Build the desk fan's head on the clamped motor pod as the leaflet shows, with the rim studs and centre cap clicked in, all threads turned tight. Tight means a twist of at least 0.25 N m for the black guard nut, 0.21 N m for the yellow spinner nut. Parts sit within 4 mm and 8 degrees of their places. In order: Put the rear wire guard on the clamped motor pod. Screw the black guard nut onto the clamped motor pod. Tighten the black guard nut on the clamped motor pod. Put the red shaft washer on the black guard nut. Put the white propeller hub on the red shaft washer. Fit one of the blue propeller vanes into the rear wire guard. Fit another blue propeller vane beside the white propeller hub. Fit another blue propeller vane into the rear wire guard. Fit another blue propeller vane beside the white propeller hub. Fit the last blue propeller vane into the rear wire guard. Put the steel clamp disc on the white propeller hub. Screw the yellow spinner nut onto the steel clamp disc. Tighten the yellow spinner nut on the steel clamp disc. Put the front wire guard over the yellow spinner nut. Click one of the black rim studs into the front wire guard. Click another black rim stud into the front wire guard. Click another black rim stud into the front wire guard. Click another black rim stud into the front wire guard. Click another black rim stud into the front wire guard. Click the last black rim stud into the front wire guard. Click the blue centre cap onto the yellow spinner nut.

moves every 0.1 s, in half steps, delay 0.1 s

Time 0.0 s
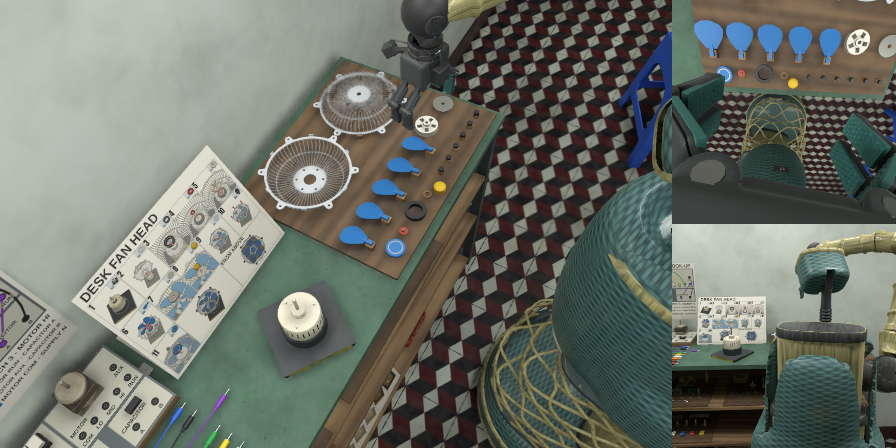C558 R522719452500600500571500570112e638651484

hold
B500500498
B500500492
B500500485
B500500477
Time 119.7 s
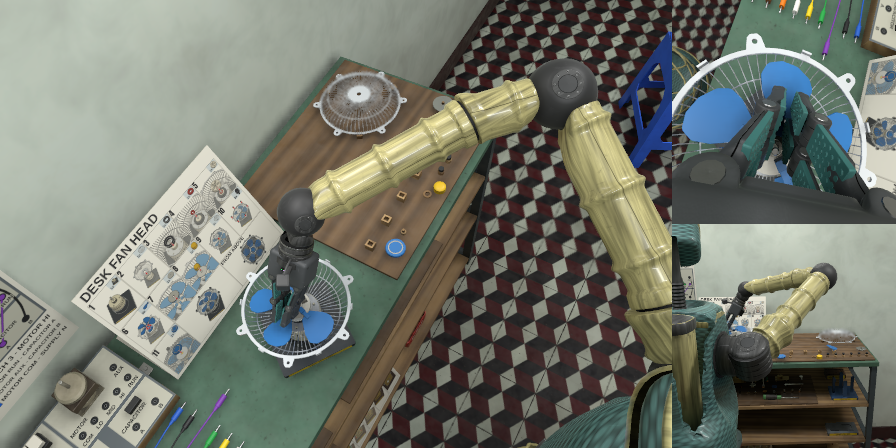C558 R448757360474585454413500550008e576683422

R501500498500500500505e501506502
Re501504502
hold
R500496500
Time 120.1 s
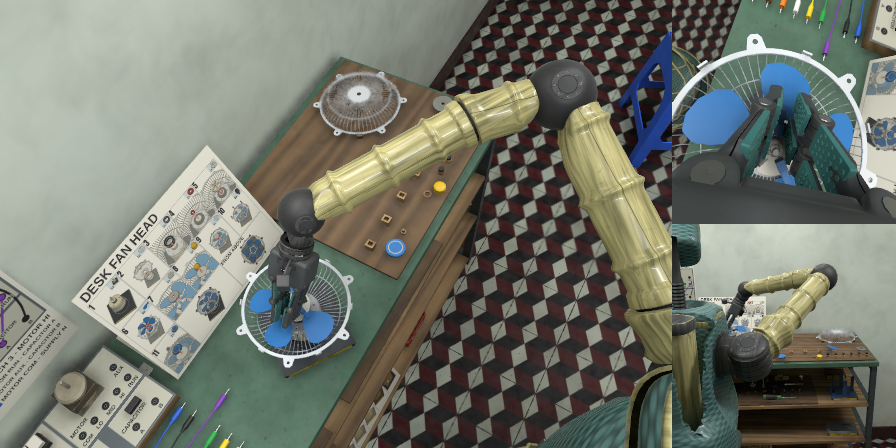C558 R448757359474585454413500550013e576684422

R500486500
R500474500
R501466502
R506466508500504500540
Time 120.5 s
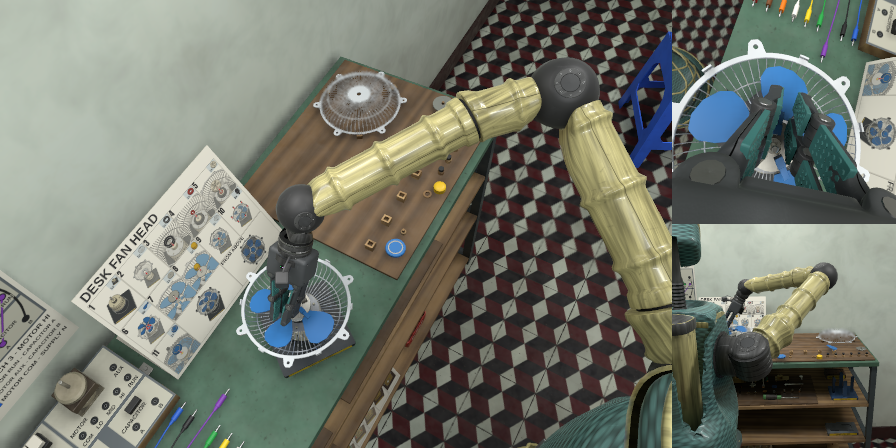C558 R448753360474585454413500550013e576683422

R515474521500508500540
R523486534500512500540
R535496552500520500526
R543504567502526501500e571492515
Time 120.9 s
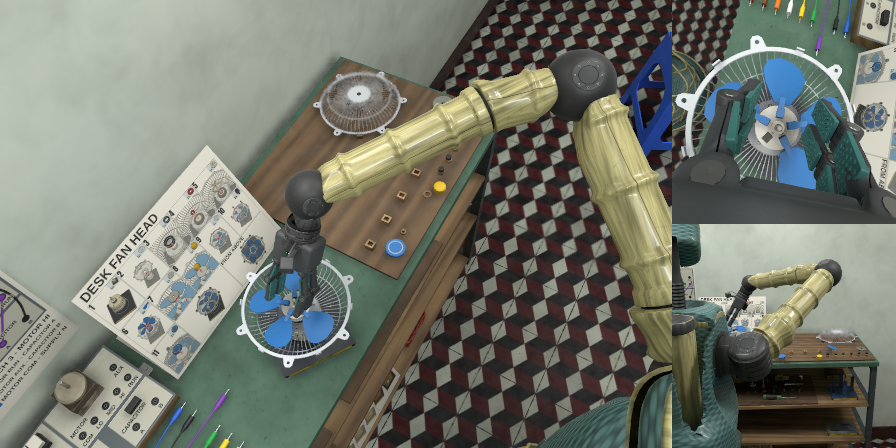C558 R451749364471585456416500555054e582679422

R552506578502528501500
R556508585501532498500
R558508586501532498500
R558514586501532498500e583492508
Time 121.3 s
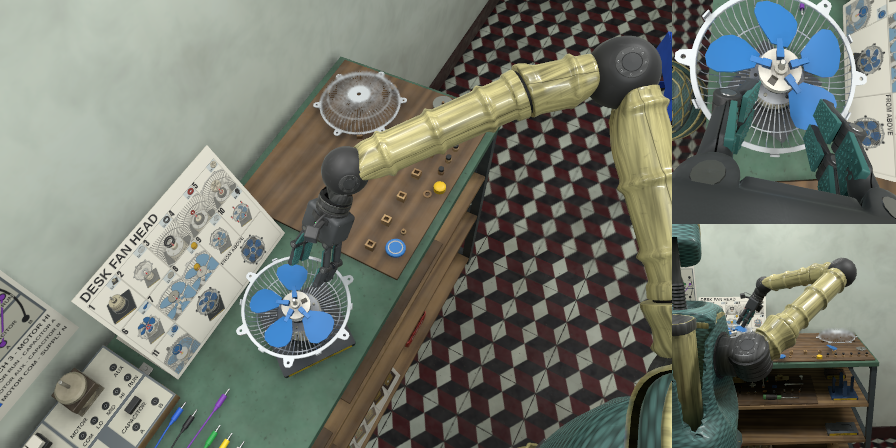C558 R462750381462585463430500571058e599677425

R558516586501534498500e577498506
R556518585502534499500
R556520585502532499500
R557518583501532498500
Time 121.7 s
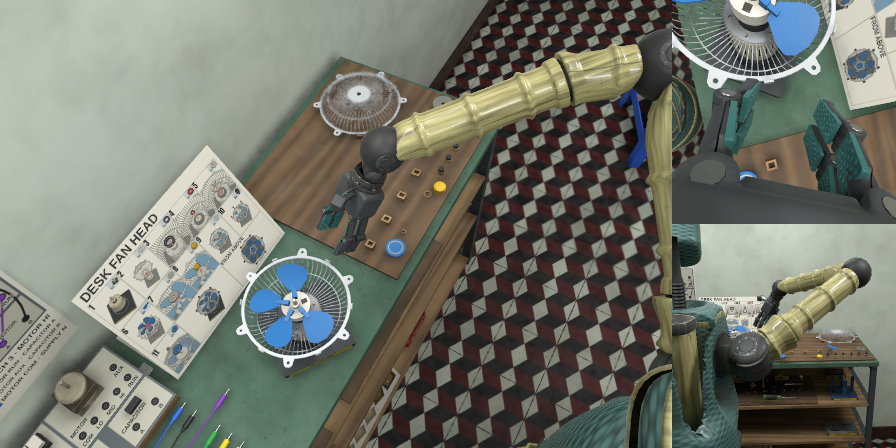C558 R476754403454585476453500588058e617676426

R556520585501532498500e564500496
R556520585502532499500e560500495
R558522586502532499500e556500494
R558520586501532498500e552498492
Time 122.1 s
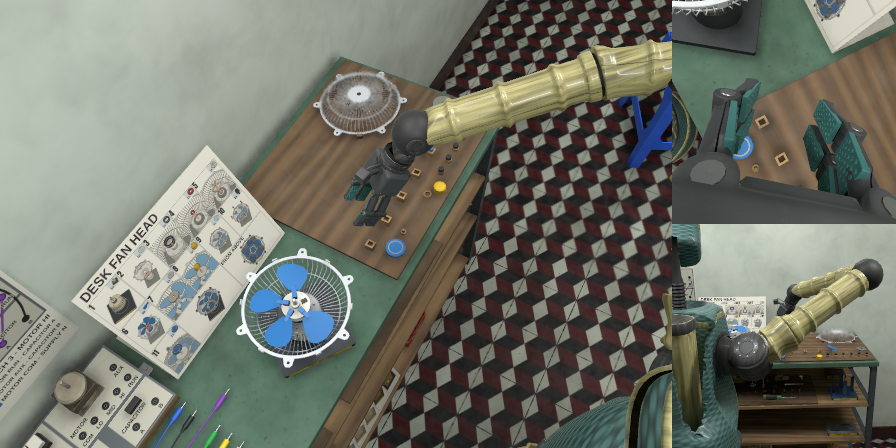C558 R487758419450586486473500596058e632676426

R558520586501534498500e548498491
R556518585502534499500e543498490
R556520585502532499500e538498490
R556520585501532498500e534498491
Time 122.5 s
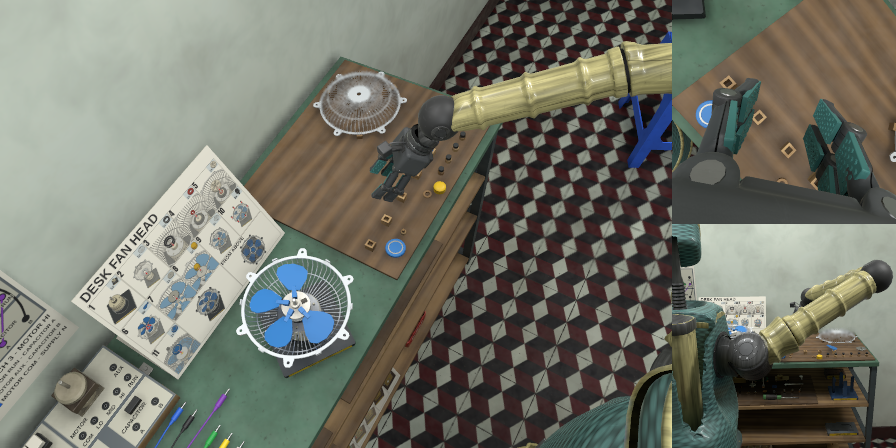C558 R501763441449586500500500600058e643677424

R556520585501534498500e529498492
R558520586501534496500e526496491
R558518586501534498500e521496492
R558520586502534499500e519496493
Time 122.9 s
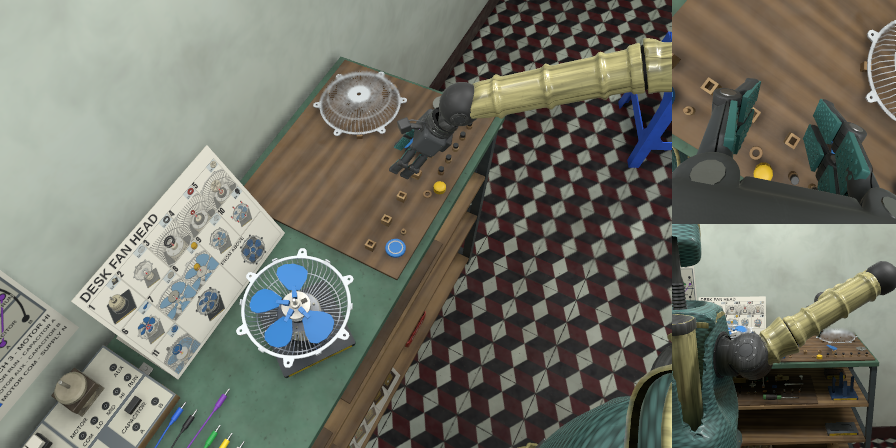C558 R514768460451586512525501597058e650677423

R556520585502532499500e514496494
R555518583501532498500e507496496
R545514567501526498500e503496497
R532510547502518499500e499496498
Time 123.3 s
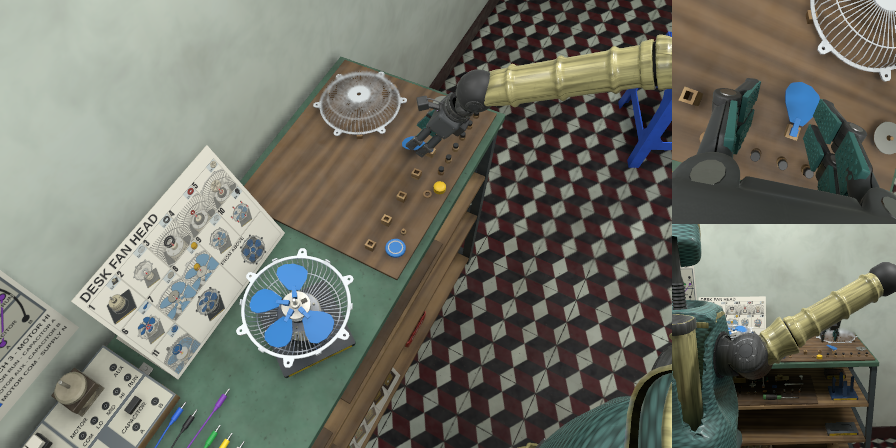C558 R526772478455586523547501588058e654678422

R516504523502510499500e496496499
R504498507501504498500e496496499
Re494496500
hold
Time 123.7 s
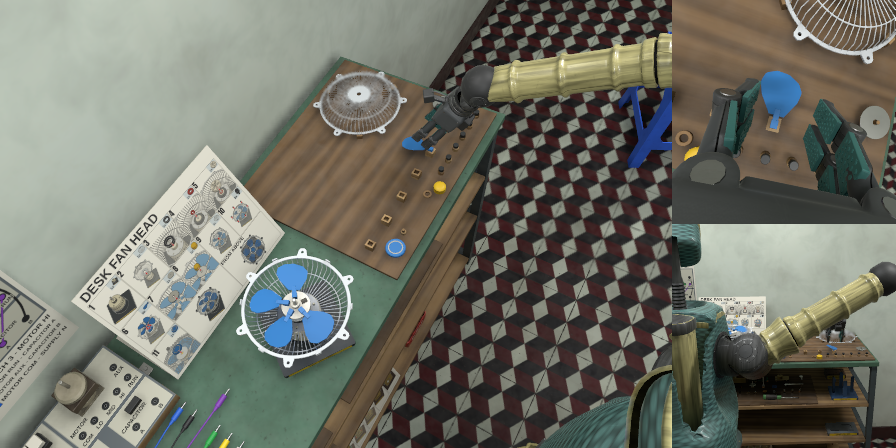C558 R529773483457587526553500585058e655677421

hold
hold
R499498498
R497498497
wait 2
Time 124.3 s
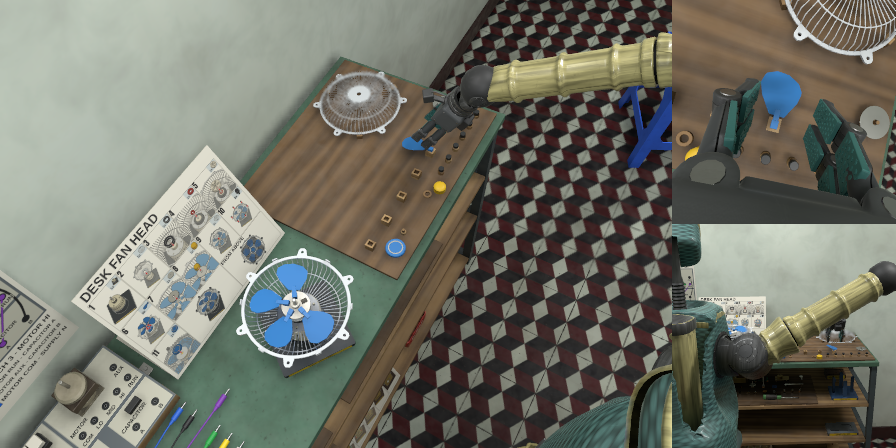C558 R529773483458587526553500585058e654677421

hold
R498522499500500500460
R494546498500500500460
R494552498500500500460e482514511
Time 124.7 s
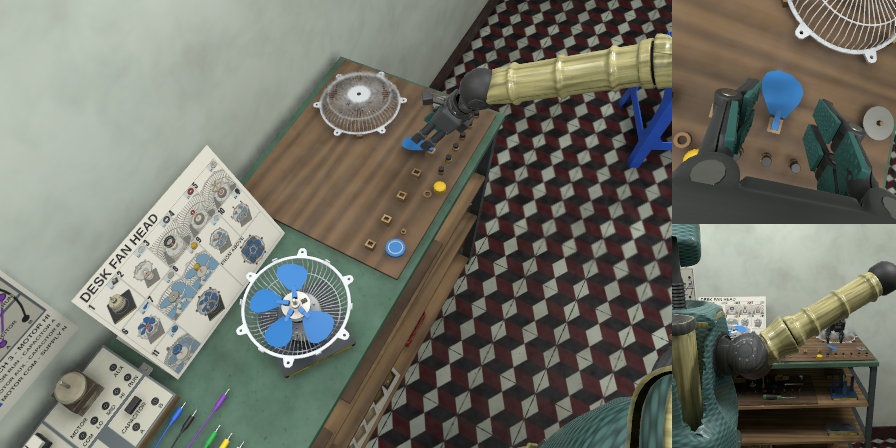C558 R529777483458587526553500585050e653677422

R496544499e488514511
R501524498
R501508498502500501500
hold
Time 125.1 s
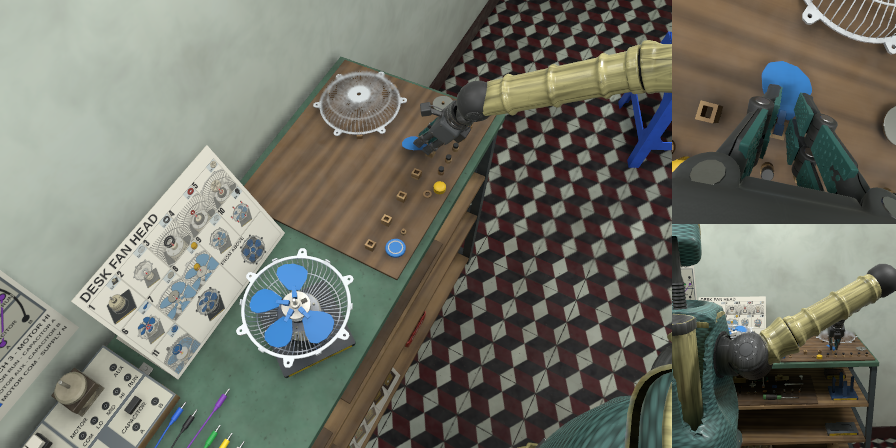C558 R528784483458587526553500585017e650679424

hold
hold
R500498500500500500483
hold
hold
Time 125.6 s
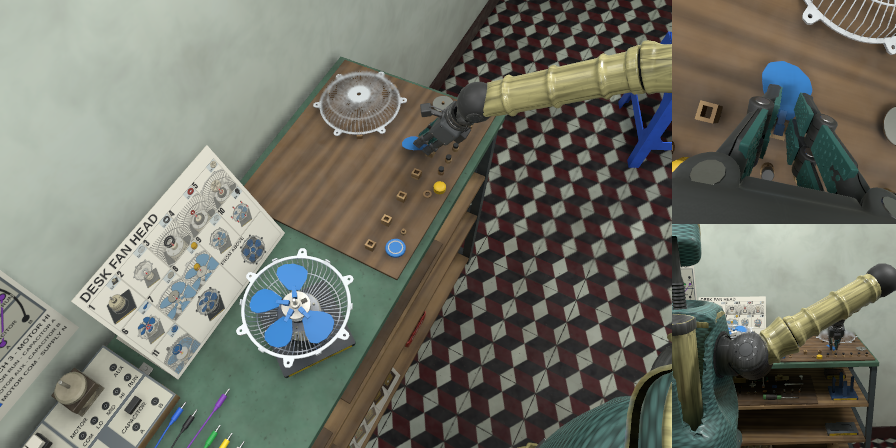C558 R528784483457586527553500585016e650679424

R499500498
hold
hold
R499490498
R499480498
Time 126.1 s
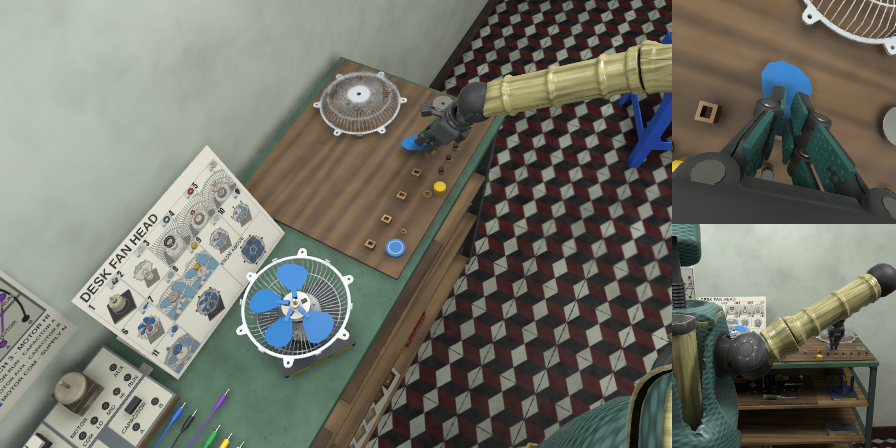C558 R528784483457586527553500585008e650679424

R497474495
R495472490500504500500
R483474474499516498500e473460486
R469478456499526496500
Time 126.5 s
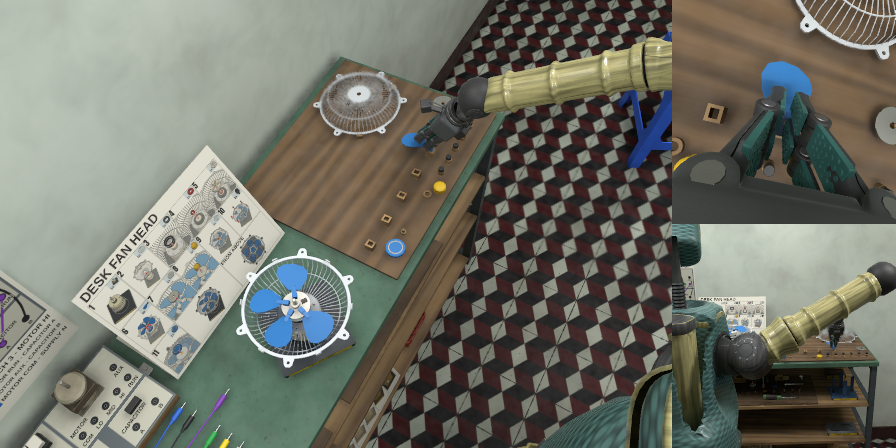C558 R528780482458586527554500584008e651677422

R457476435502536494500
R450472423502542494500e389398453
R446468415499546496500e386410448
R446470415497548495500e383422445
